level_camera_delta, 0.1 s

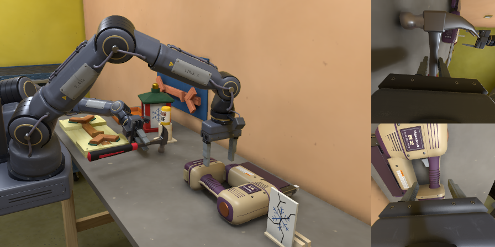R 105 411 932, -3 100 4, -88 0 -48, 76. L -147 489 1236, 55 40 -73, 22 -91 -34, 25. Base. Camera 1411, 0 31 95, 100 -1 0

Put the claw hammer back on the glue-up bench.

R500500500500500500500 L506503500515502511476
